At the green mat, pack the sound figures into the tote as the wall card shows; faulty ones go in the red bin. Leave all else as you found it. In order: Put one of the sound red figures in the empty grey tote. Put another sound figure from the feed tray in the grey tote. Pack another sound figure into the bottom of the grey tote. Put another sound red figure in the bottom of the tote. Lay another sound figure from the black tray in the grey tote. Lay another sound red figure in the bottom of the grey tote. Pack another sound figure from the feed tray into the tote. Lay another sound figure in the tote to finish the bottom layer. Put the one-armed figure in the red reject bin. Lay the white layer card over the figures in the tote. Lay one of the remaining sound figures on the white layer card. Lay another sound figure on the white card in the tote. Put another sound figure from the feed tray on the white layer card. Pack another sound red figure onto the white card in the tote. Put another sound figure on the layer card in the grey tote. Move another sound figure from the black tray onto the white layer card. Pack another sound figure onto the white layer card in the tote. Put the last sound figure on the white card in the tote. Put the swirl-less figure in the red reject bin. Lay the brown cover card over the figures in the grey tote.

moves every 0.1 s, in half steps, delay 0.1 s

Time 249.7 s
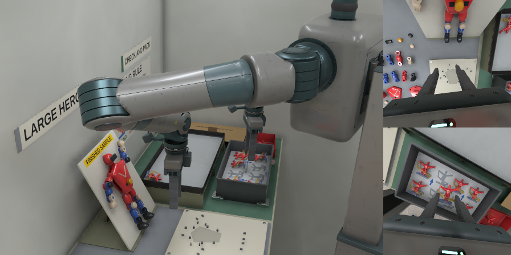C524 R562696631500600500497500600048e629632682 L491687538500600500512500599054e456581471

R558502522
R534502511
R517500506501502498500
hold
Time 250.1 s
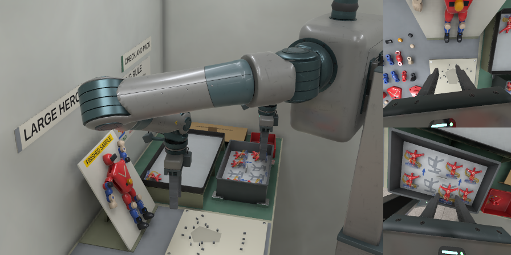C524 R573697635499600500512500599048e642628684 L491687538500600500512500599054e456581471

hold
hold
R501512498
R501526498
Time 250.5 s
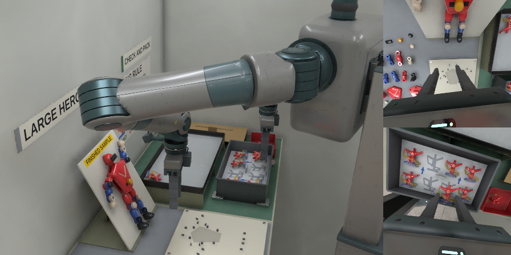C524 R573697636500600500512500599048e643627684 L490687538500600500512500599054e455581471

R503544499
R503554499
R503556499
R501550498
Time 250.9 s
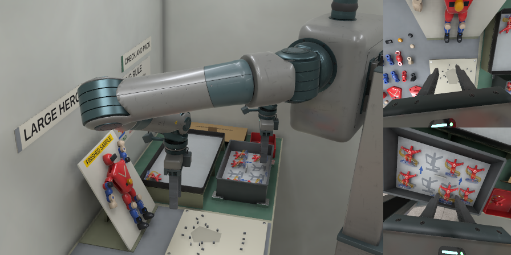C524 R573702636501600500512500599048e643629683 L491687538500600500512500599054e455581471

R501538498
R501524498
R502514501
R503506499502500501510
